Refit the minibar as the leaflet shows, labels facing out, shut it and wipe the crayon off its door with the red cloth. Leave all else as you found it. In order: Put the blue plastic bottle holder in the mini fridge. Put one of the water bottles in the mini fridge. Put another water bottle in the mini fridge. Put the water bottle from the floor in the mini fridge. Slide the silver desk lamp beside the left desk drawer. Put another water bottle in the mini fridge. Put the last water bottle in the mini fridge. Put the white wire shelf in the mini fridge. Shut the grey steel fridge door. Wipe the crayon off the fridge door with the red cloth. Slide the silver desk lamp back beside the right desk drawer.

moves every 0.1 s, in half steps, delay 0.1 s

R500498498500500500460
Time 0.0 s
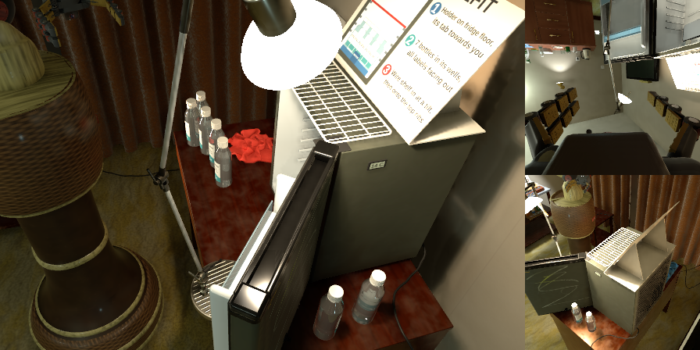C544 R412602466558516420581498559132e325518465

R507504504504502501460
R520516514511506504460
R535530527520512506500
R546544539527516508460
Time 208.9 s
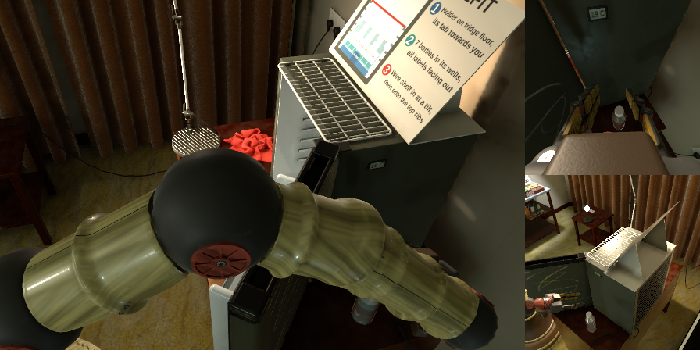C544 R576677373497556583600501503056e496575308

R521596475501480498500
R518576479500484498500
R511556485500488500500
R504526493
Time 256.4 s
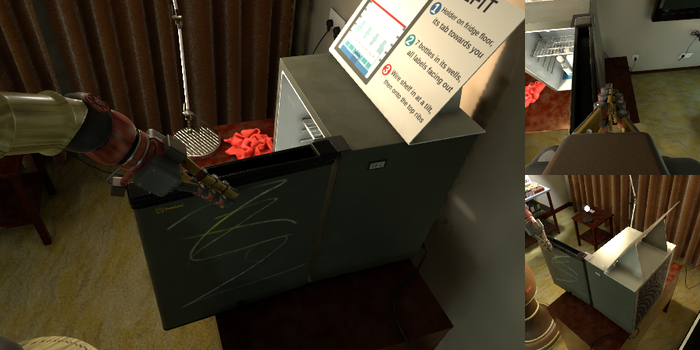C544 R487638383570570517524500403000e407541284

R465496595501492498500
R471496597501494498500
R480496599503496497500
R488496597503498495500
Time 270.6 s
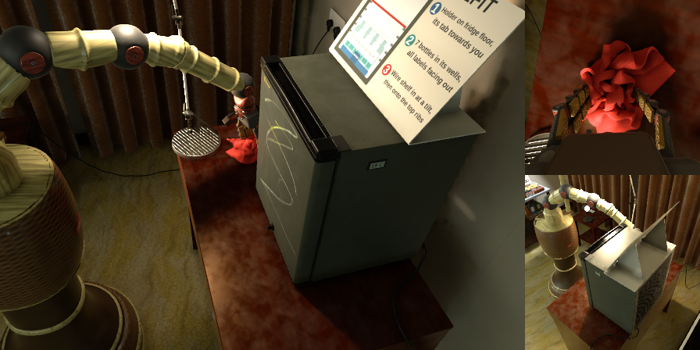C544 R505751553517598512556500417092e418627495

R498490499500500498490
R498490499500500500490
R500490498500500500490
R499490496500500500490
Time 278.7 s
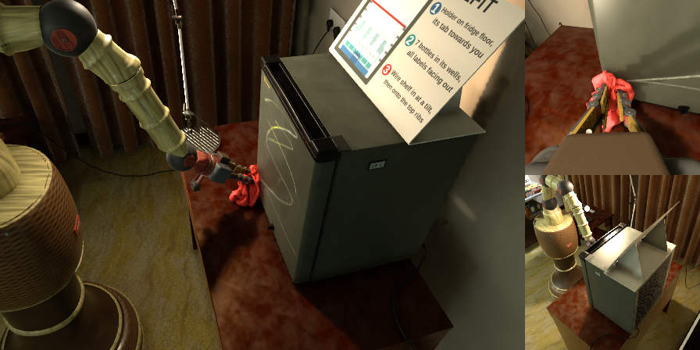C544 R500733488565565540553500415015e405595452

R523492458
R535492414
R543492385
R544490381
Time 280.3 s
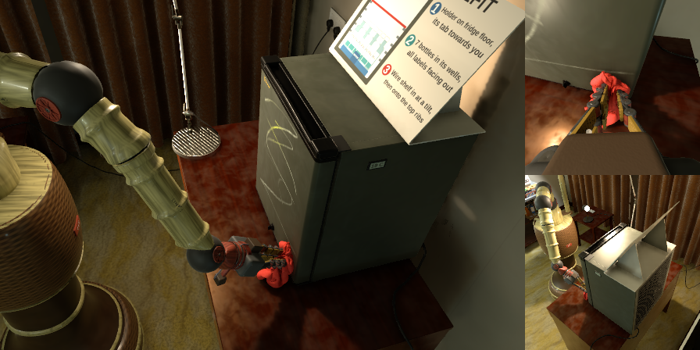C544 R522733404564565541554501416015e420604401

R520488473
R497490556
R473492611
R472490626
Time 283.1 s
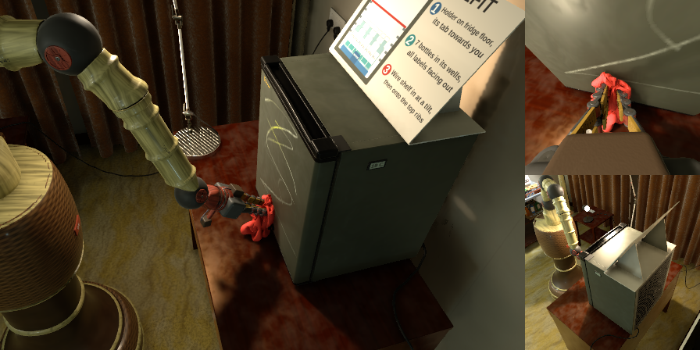C544 R511730450565565541553500415015e414593430

R537488393
R539488392
R539488394
R539488394
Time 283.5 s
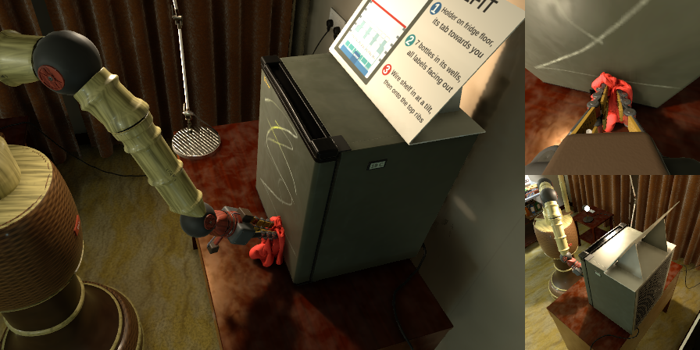C544 R517729428564565541553501415015e417595417

R539488394
R539486394
R539486394
R538486401
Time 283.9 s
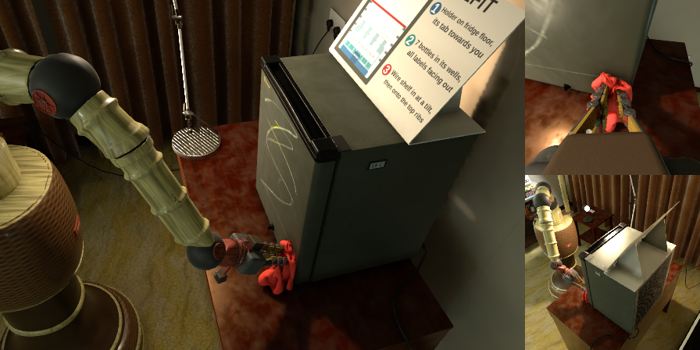C544 R523728403564565541553501415015e419600401

R529488438
R513492478
hold
hold
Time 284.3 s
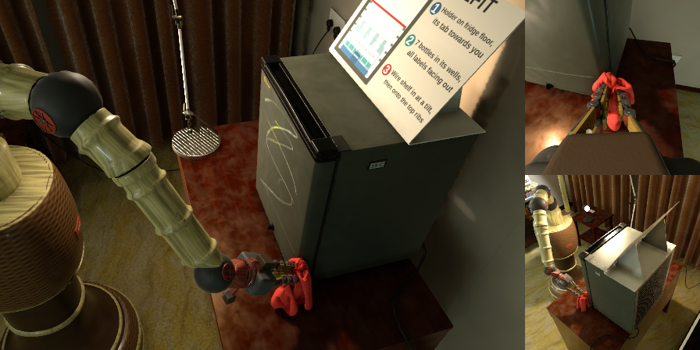C544 R527728395565564540552500415015e420602397

hold
Re489530505
R499498502
hold
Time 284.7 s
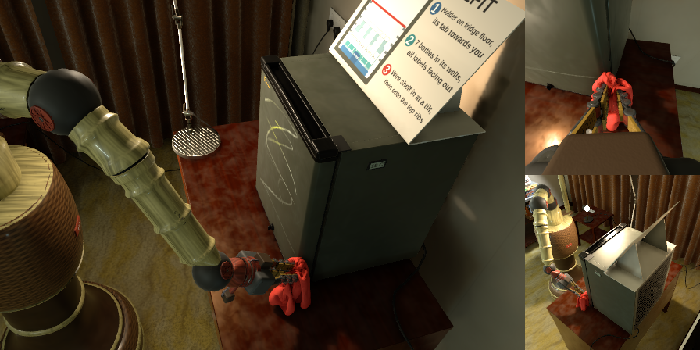C544 R527727395565564540552500415015e420601397

hold
hold
hold
R496496509
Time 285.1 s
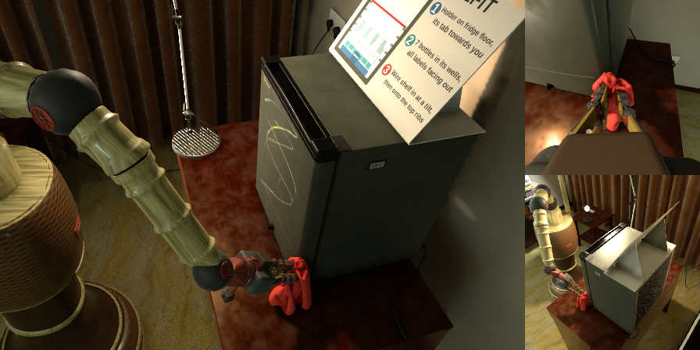C544 R527727395565564540552500415015e420601397

R486496544
R474494582
R466492609
R470490626
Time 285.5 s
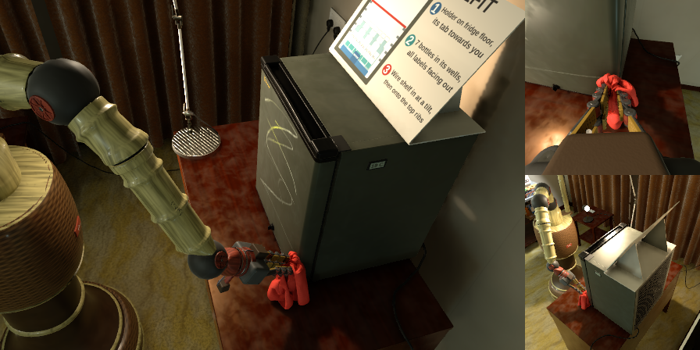C544 R523727403566565538550500414015e419599401

R479494622
R479496614
R479492612
R479490612
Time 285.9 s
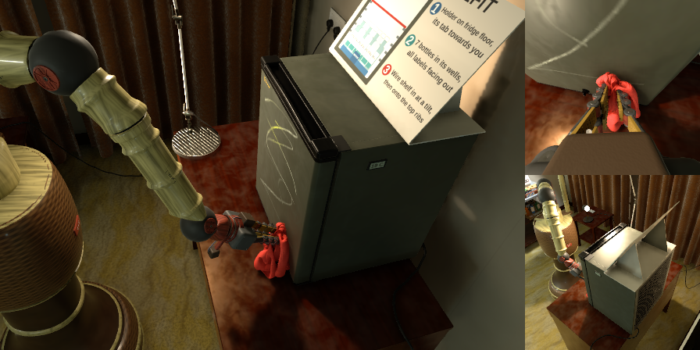C544 R516727429565565539551500414015e416592417

R477490614
R477490614
R477490614
R479490612
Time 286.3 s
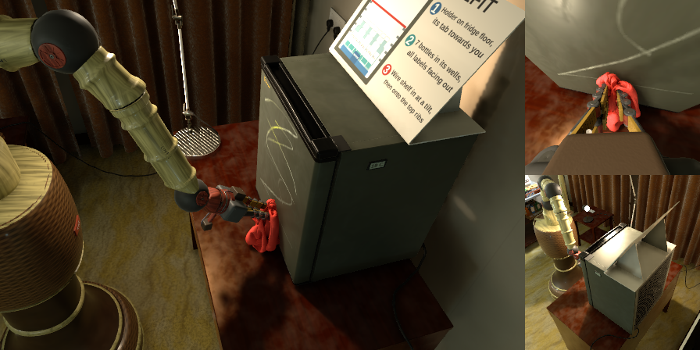C544 R511726449565565539552500414015e414590427

R477490612
R477490612
R477488612
R477488612
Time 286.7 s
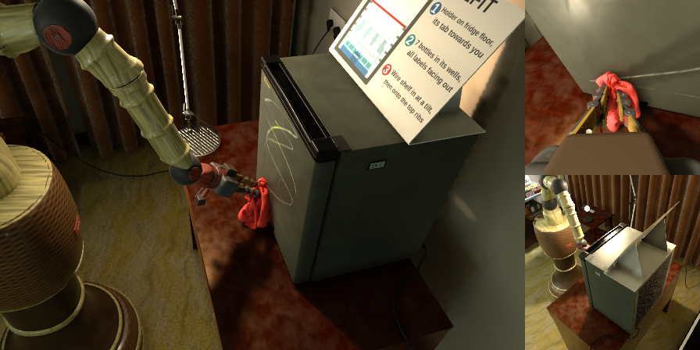C544 R504725473565565539552500414015e409587443

R477490612
R480490599
R501490529
R523488449
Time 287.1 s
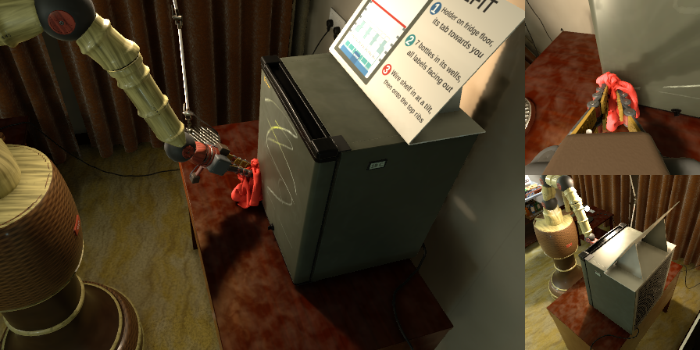C544 R499725490565565539552499414015e406587452

R536488399
R537488387
R538490390
R537490395
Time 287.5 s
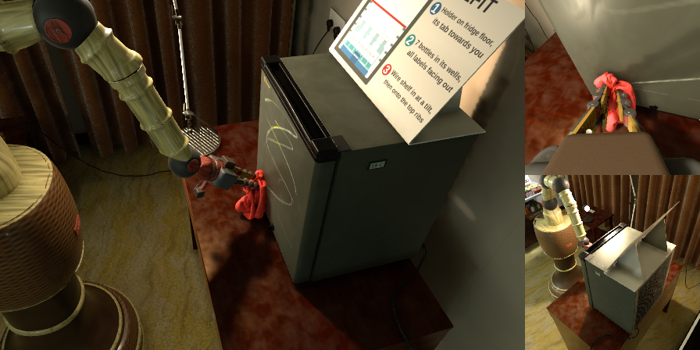C544 R505724471565565541553500415015e409587443

R537490395
R538488390
R538488390
R538488390
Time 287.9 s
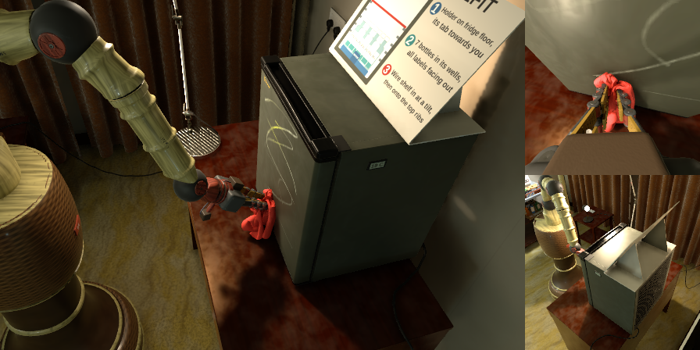C544 R511723447565565541553500415015e414588427

R539490392
R539488392
R539488392
R541488392
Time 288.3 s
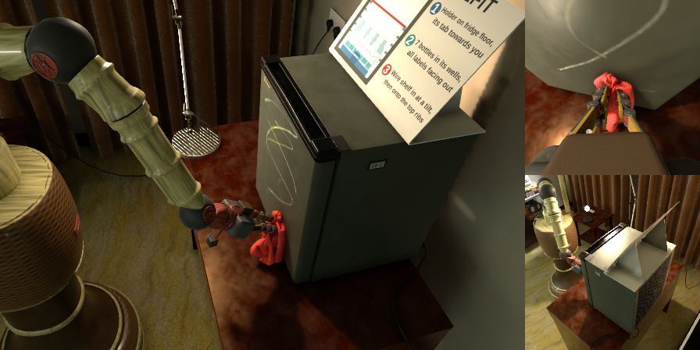C544 R517723425564565541553501415015e416590414

R541488392
R541488394
R539488394
R536488407
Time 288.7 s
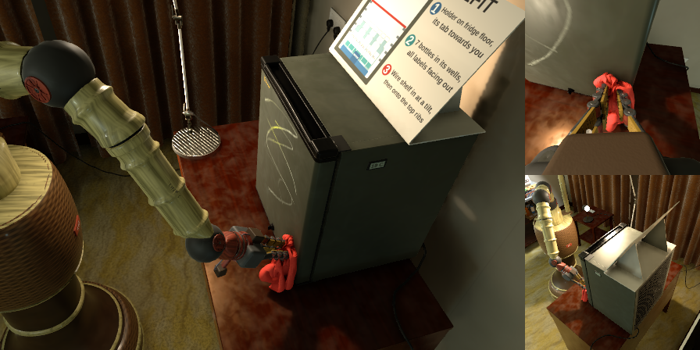C544 R523722404564565541553501415015e418594402

R516488480
R490490562
R465492615
R467486631
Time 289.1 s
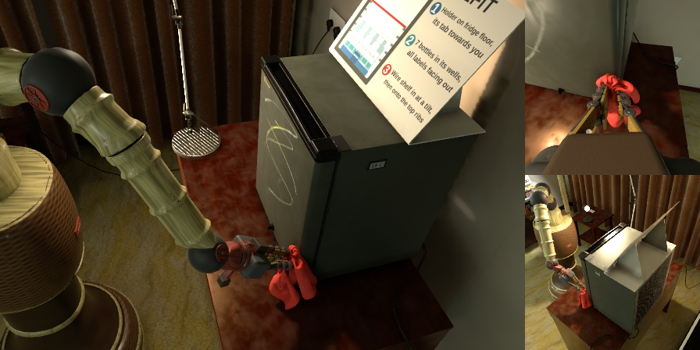C544 R522721408566565539551500414015e417591405

R476490625
R476496617
R475494615
R474490617
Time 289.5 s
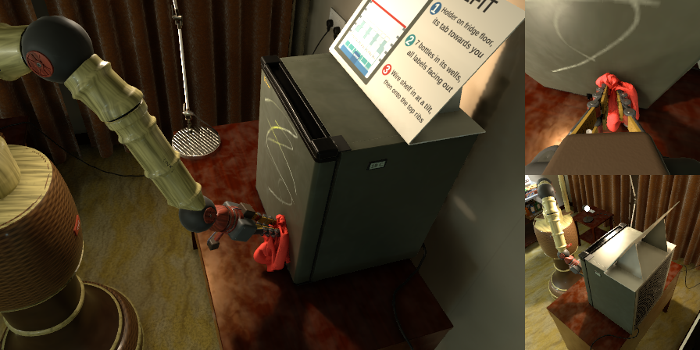C544 R515721431565565539552500414015e415587419

R474488619
R473490621
R474490619
R474490617
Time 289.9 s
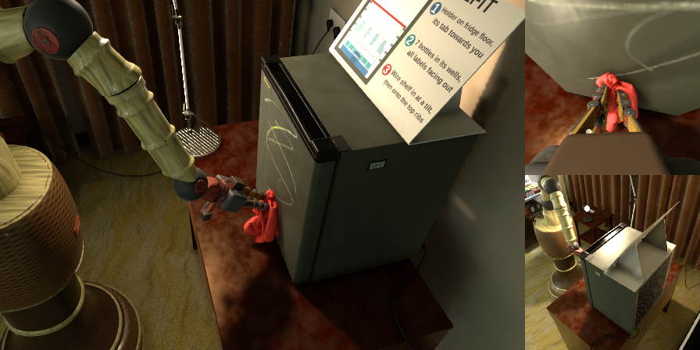C544 R510720452565565539552500414015e412584429

R474490617
R472490619
R472490617
R474490609
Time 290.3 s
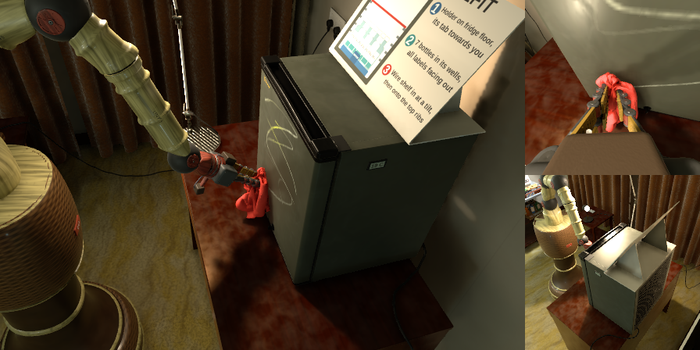C544 R503719477565565539552500414015e407582446

R484492572
R497494531
hold
hold
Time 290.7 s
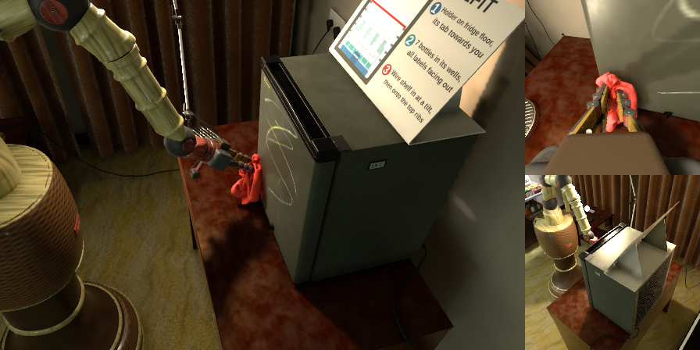C544 R500719487565565539552500415015e405582451

R507494494
R516492461
R527490422
R536488397
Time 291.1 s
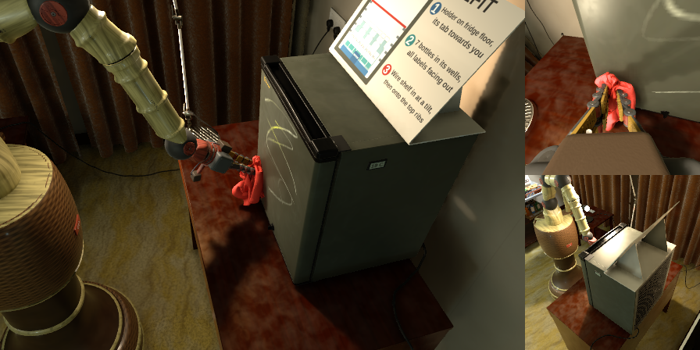C544 R502718480565565540552500415015e406581446

R536488391
R537488393
R537486395
R538486397
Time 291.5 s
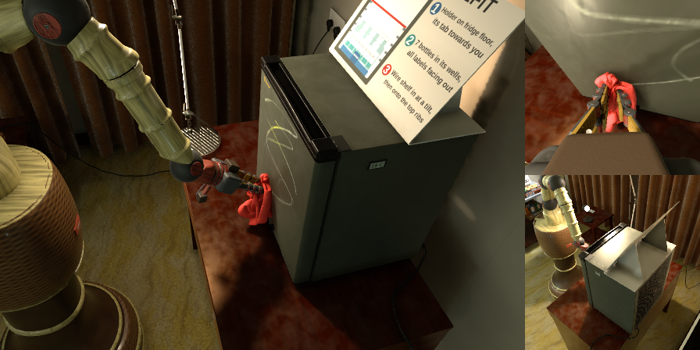C544 R508717458565565541553500415015e410582434

R537486395
R537488395
R537488395
R537488395
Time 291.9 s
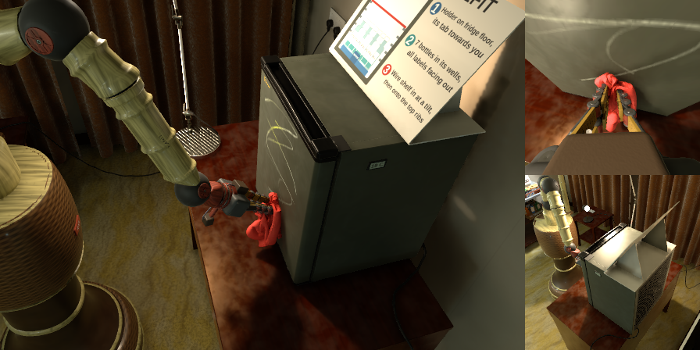C544 R514716437564565541553500415015e413583421

R534486408
R516486474
R495486548
R481486595
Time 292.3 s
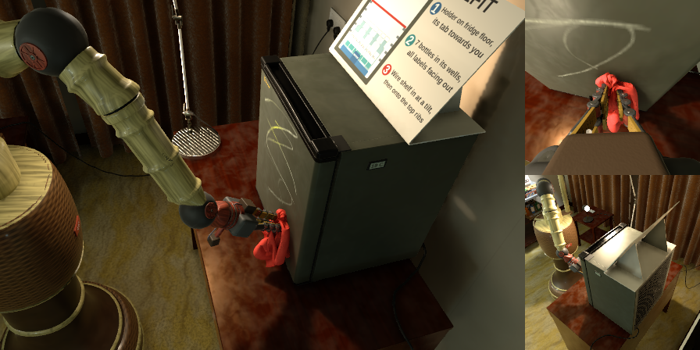C544 R517715427564565541553501415015e414584415

R477486606
R479488603
R478490600
R478490600
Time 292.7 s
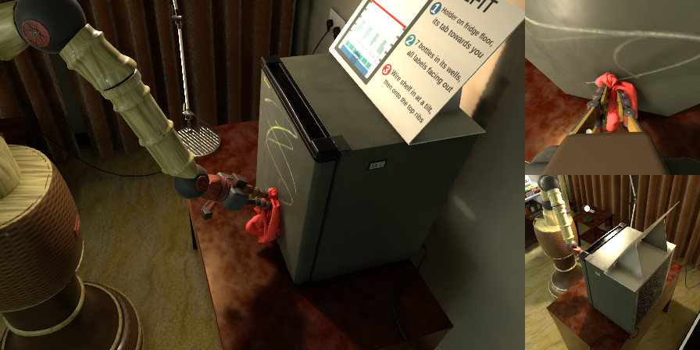C544 R511714450565565539552500414015e410579429

R478488600
R476488600
R482488588
R501488520
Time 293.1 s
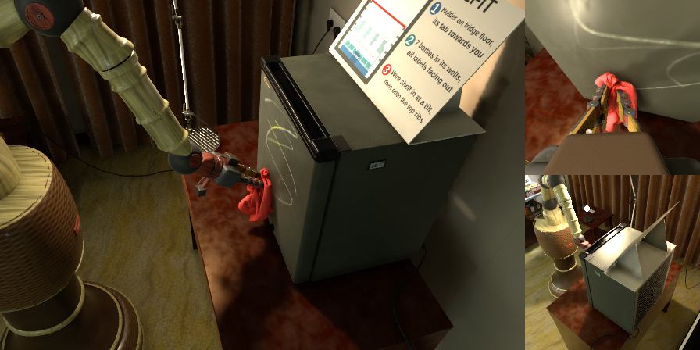C544 R505713468565565539552500414015e406577440

R522486444
R535486395
R539488384
R539488386
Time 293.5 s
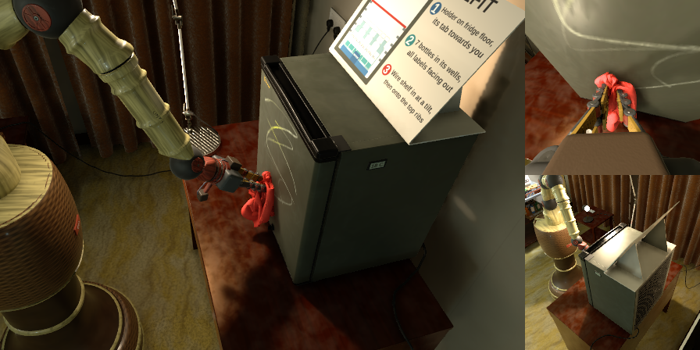C544 R510711453565565541553500415015e409577431

R538486390
R540484390
R540486390
R540486388
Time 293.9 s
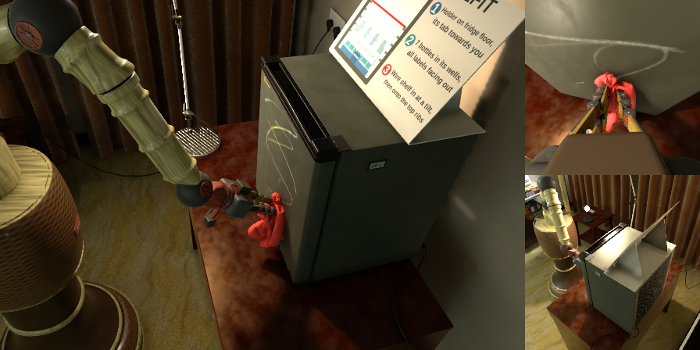C544 R516710431564565541553501415015e412579418

R537486401
R516486474
R492486555
R478484608
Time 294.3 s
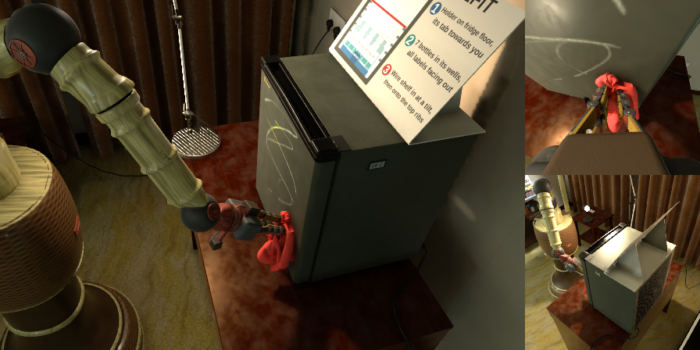C544 R519709420564565541553501415015e413581412

R473484621
R474486617
R474488611
R476488610
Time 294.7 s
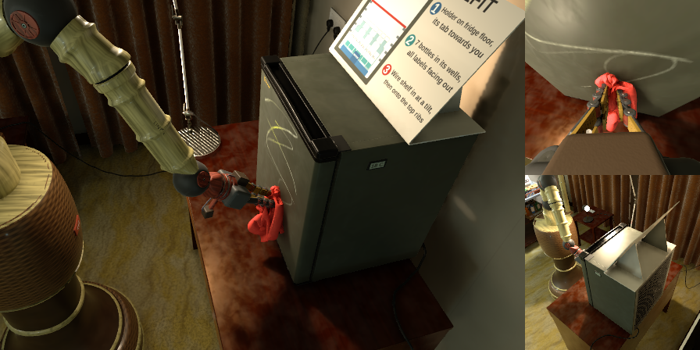C544 R512707446565565539552500414015e408575427

R478486600
R496486534
R517486459
R534488408
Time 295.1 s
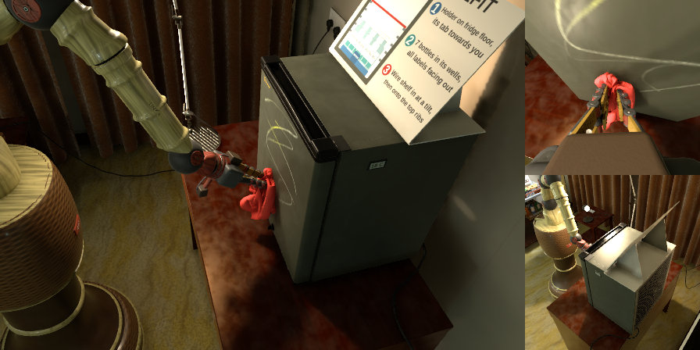C544 R509706454565565540552499415015e406573431

R537488395
R536486397
R535484402
R535486404
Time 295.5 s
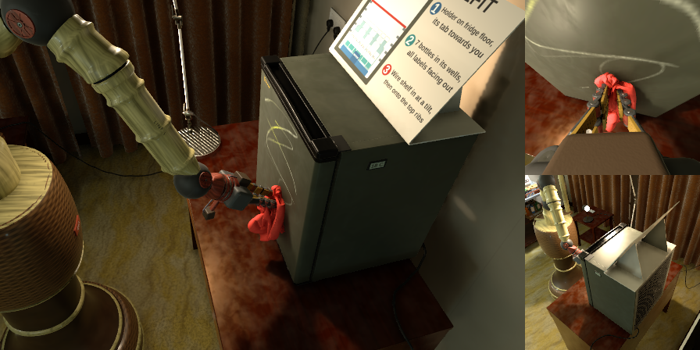C544 R515705433564565541553501415015e409575420

R537486403
R537486401
R535486405
R525490439
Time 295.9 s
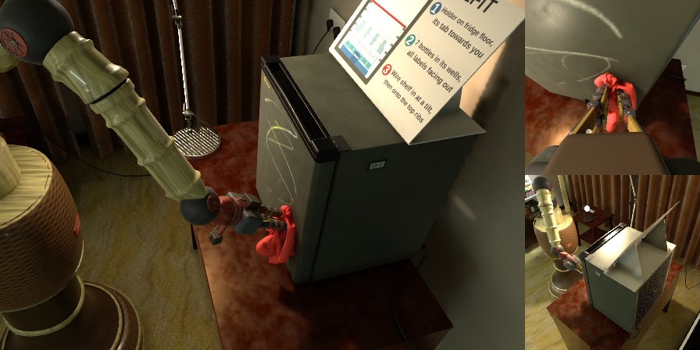C544 R520703413564565541553501415015e411578409

R515492476
hold
hold
hold
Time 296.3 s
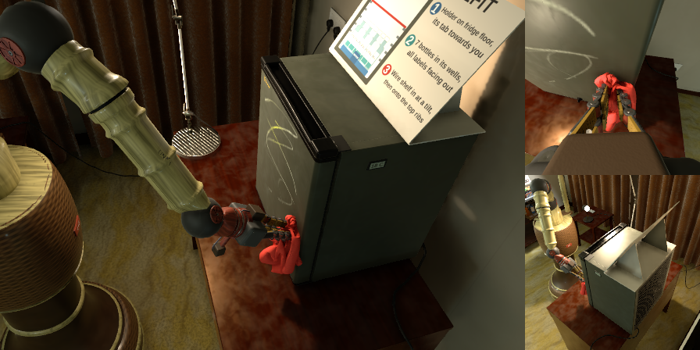C544 R521703410564565540553500415015e412579408

R496490544
R483488586
R476488617
R474488619
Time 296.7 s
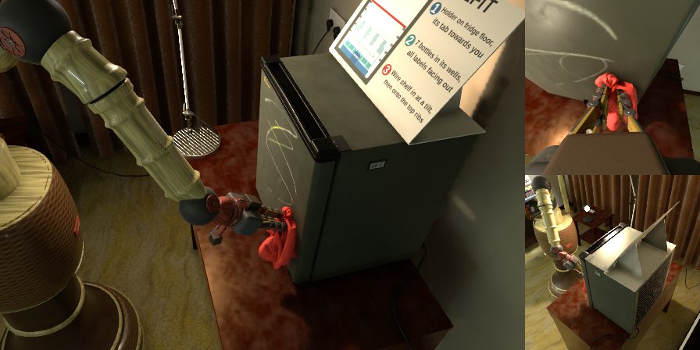C544 R518702423565565539552500414015e409575415

R473490615
R475492613
R474492611
R473492613
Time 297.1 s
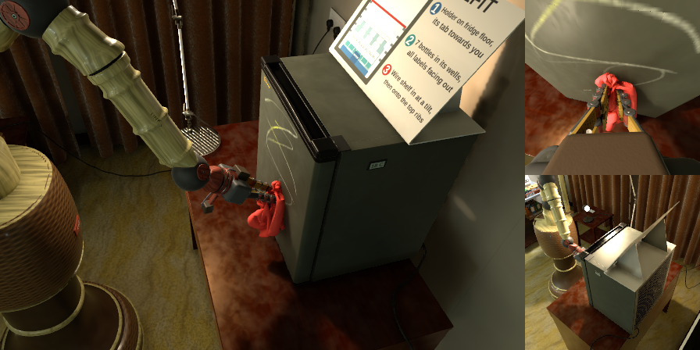C544 R512702445565565539552500414015e406571427

R473490613
R473490613
R473490613
R473490611
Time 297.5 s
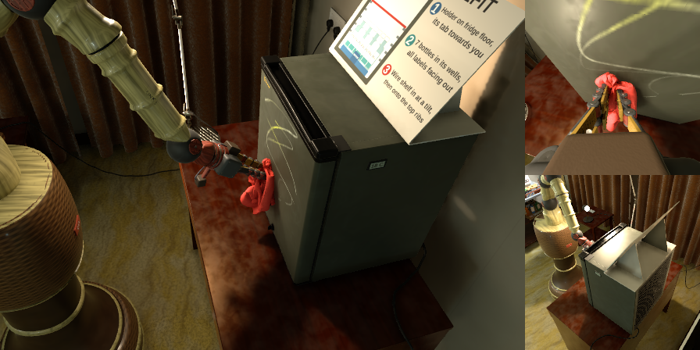C544 R506701467565565539552500414015e401569439

R473490611
R475490596
R496490526
R520488444
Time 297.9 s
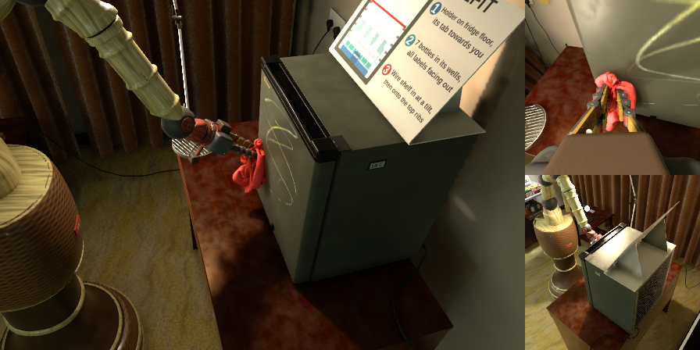C544 R501700484566565539552499414015e397568447

R534490391
R537490378
R536490383
R535488387
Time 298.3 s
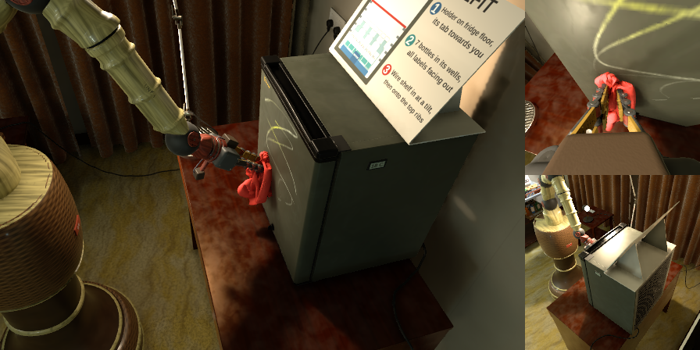C544 R506699464565564541553500415015e401568439

R538488389
R537488387
R537490387
R537490385
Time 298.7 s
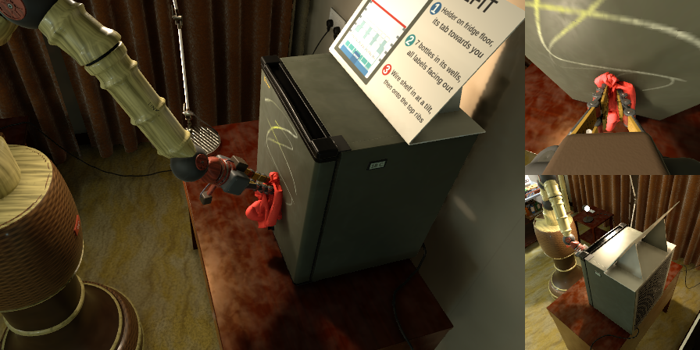C544 R513698439565565541553500415015e405570424

R539490384
R539488386
R540488388
R535488404
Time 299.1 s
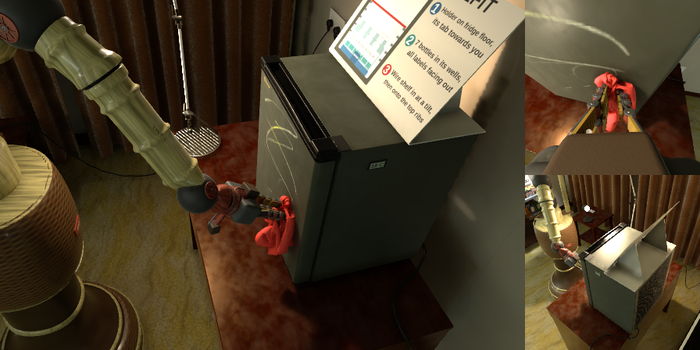C544 R520697415564565541553501415015e409574411

R513488476
R489488558
R475488613
R472488626
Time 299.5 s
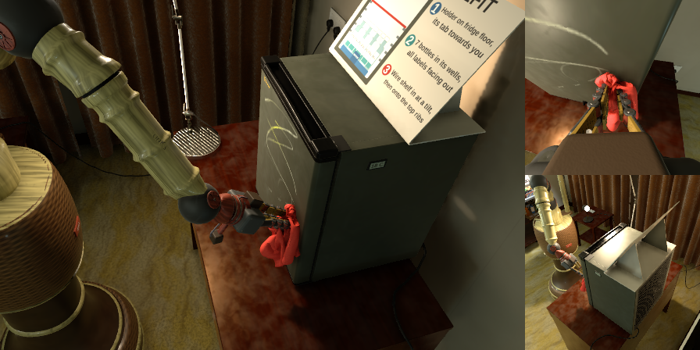C544 R519696420565565540552500415015e407571415

R470490620
R473492615
R473494615
R472492617
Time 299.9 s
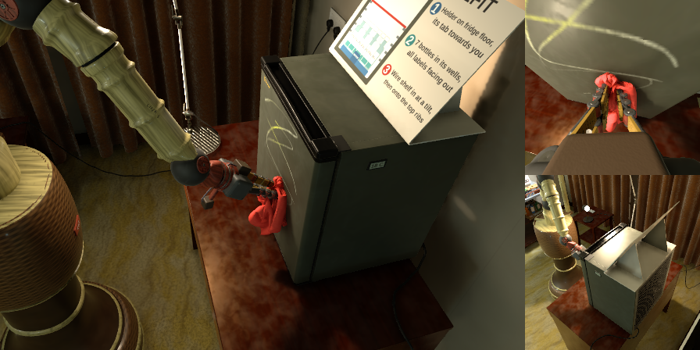C544 R512696443565565539552500414015e403567427

R472490617
R470490620
R470490618
R472490617
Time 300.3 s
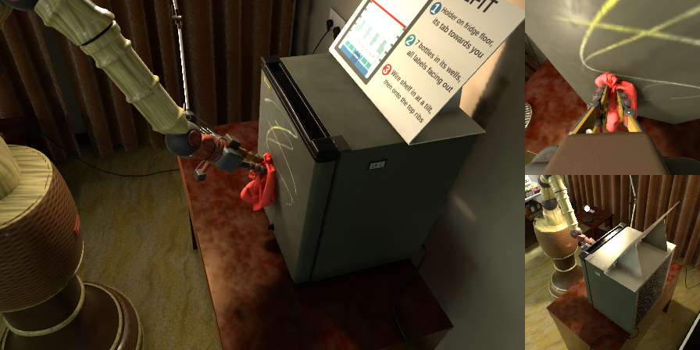C544 R506695466565565539552500414015e398565439

R471490615
R474492600
R496490528
R520490446
